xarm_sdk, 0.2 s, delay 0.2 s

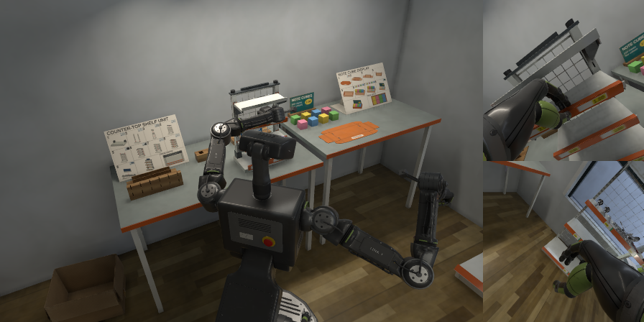R 290 -582 937, 7 -5 -100, 86 -50 8, 42, tips 15 18 124, 24 75 125, 6 75 125, -10 40 66, -21 39 59. L 687 197 1029, 41 28 -87, -62 -61 -49, 6, tips 15 -36 124, 24 -57 125, 7 -57 126, -10 -43 57, -22 -42 51. Base. Camera -837 -321 1798, 77 35 -53, 37 -93 -7
right.set_servo_cartesian([290.1, -581.5, 936.6, 175.4, 0.3, 59.8])
right.set_gripper_position(372)
right.move_thumb(14.6, 18.2, 124.2)
right.move_index(23.8, 75.1, 125.3)
right.move_middle(5.9, 75.2, 125.1)
right.move_ring(-9.8, 40.1, 65.7)
right.move_little(-21.1, 39.5, 59.1)
left.set_servo_cartesian([686.7, 197.2, 1028.9, -150.4, -4.4, -47.7])
left.set_gripper_position(57)
left.move_thumb(15.2, -35.8, 124.4)
left.move_index(24.1, -57.5, 125.5)
left.move_middle(6.6, -56.9, 125.6)
left.move_ring(-10.0, -42.6, 57.0)
left.move_little(-22.1, -41.8, 51.4)
base.move(0.0, 0.0, 0.0)

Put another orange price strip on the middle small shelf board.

right.set_servo_cartesian([290.0, -581.5, 936.9, 175.3, 0.3, 59.8])
right.move_thumb(14.7, 17.6, 124.2)
right.move_middle(5.6, 76.0, 125.1)
right.move_ring(-9.8, 40.4, 65.8)
right.move_little(-20.9, 39.5, 59.2)
left.set_servo_cartesian([693.1, 201.8, 1029.6, -149.3, -5.7, -48.0])
left.set_gripper_position(0)
left.move_thumb(16.0, -42.7, 122.0)
left.move_index(22.8, -52.0, 124.0)
left.move_middle(6.4, -53.5, 124.2)
left.move_ring(-10.1, -42.7, 57.1)
left.move_little(-21.8, -41.8, 51.4)
base.move(0.1, -0.1, 0.0)
